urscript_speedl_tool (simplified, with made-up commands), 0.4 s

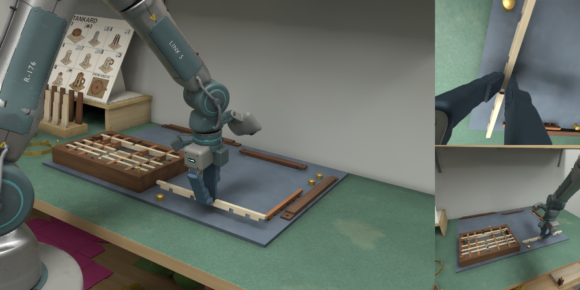R 9 467 1001, 8 99 13, 54 -15 83, 9. Base. Camera 506, 2 32 95, 100 -6 0

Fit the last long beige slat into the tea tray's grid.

speedl(in_tool([0.104, 0.049, -0.127, -0.03, 0.13, -0.93]), a=5)
rq_move(254)
set_base([0.000, 0.000, 0.000])
